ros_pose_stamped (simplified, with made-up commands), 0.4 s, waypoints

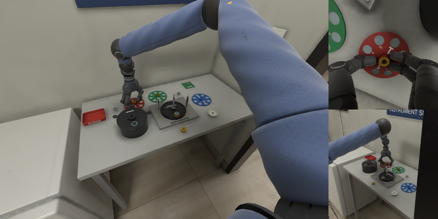R 832 14 7, 0 0 -100, -65 76 0, 32, tips 0 -28 158, 15 25 160, -15 26 160. Base. Head -13 43. Camera 138 -22 569, 71 -17 -68, -23 -97 0
pose: {position: {x: 0.8320, y: 0.0137, z: 0.0065}, orientation: {x: 0.346, y: -0.938, z: 0.001, w: 0.002}}
gripper: {position: 0.0318}
thumb: {thumb_x: 0.0000, thumb_y: -0.0285, thumb_z: 0.1581}
index: {index_x: 0.0152, index_y: 0.0254, index_z: 0.1601}
middle: {middle_x: -0.0152, middle_y: 0.0262, middle_z: 0.1600}
base: {forward: 0.0000, left: 0.0000, turn_left: 0.000}
head: {pan: -0.235, tilt: 0.742}

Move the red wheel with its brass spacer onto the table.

pose: {position: {x: 0.8312, y: 0.0123, z: 0.0403}, orientation: {x: 0.340, y: -0.941, z: 0.001, w: 0.002}}
gripper: {position: 0.0307}
thumb: {thumb_x: 0.0000, thumb_y: -0.0275, thumb_z: 0.1581}
index: {index_x: 0.0152, index_y: 0.0260, index_z: 0.1612}
middle: {middle_x: -0.0152, middle_y: 0.0258, middle_z: 0.1599}
